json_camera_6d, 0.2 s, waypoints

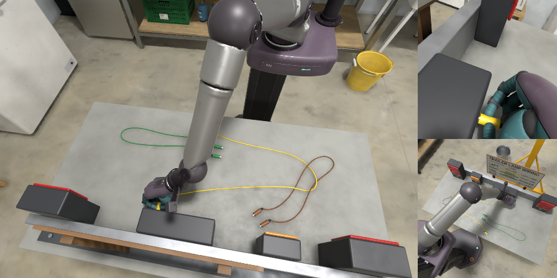R -165 227 729, -4 76 64, -98 -17 13, 1, tips 13 35 106, 19 55 109, 6 45 62, -10 43 56, -21 42 51. Base. Camera 772, -3 -49 -87
{"arm": {"position": [-0.165, 0.227, 0.729], "rotation": [-0.212, 0.623, -0.753, -0.976, -0.170, 0.134], "gripper": 0.001, "thumb": [0.013, 0.035, 0.106], "index": [0.019, 0.055, 0.109], "middle": [0.006, 0.045, 0.062], "ring": [-0.010, 0.043, 0.056], "little": [-0.021, 0.042, 0.051]}, "base": [0.000, 0.000, 0.000]}

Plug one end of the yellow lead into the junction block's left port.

{"arm": {"position": [-0.164, 0.231, 0.724], "rotation": [-0.232, 0.628, -0.743, -0.971, -0.188, 0.145], "gripper": 0.000, "thumb": [0.019, 0.051, 0.096], "index": [0.023, 0.036, 0.096], "middle": [0.006, 0.046, 0.063], "ring": [-0.011, 0.043, 0.056], "little": [-0.021, 0.042, 0.052]}, "base": [0.001, 0.000, 0.000]}
